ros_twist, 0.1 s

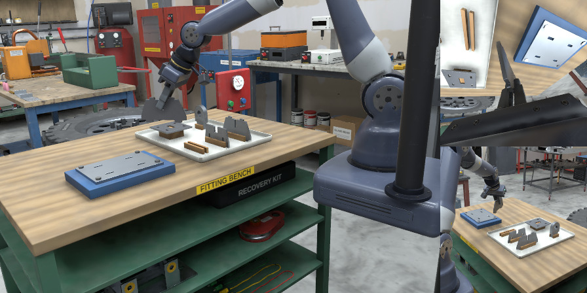R 589 272 167, 47 25 -85, -47 88 1, 6. Base. Camera -311 961 393, 67 -68 -31, -72 -69 -5

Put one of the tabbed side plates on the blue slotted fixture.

twist: {linear: {x: 0.025, y: 0.117, z: 0.002}, angular: {x: -0.03, y: -0.06, z: 0.67}}
gripper: {position: 0.000}
cmd_vel: {linear: {x: 0.000, y: 0.000}, angular: {z: 0.00}}
